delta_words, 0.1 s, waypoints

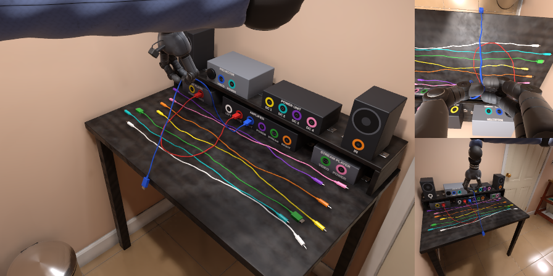R -69 499 969, 17 97 16, -68 0 73, 0, tips 0 -11 159, 15 7 160, -15 6 161. Base. Camera 775, 1 60 80, 100 -1 0

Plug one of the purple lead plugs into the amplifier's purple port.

R right 2 up 2 away 4 tipnear 1t500503498i500498499m500499500 B500500500
